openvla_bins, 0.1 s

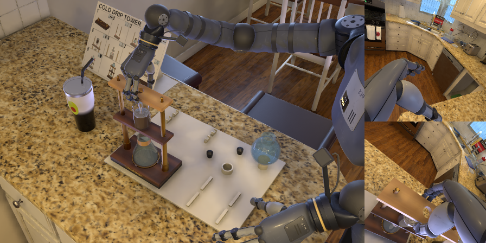R -119 -87 1219, 0 72 69, -60 56 -58, 54, tips 15 12 125, 24 81 126, 6 81 126, -10 43 56, -22 42 51. L 106 187 780, -63 8 78, 66 -48 58, 96, tips 15 12 123, 21 -106 124, 4 -106 125, -13 -107 122, -28 -104 102. Base. Camera 1110, 0 -73 -69

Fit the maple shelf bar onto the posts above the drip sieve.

128 128 128 128 128 128 177 128 127 128 128 129 128 128 129 128 128 127 130 128 128 129 128 128 128 128 128 128 255 128 128 128 128 128 128 128 128 128 128 128 128 128 128 128 128 128 128
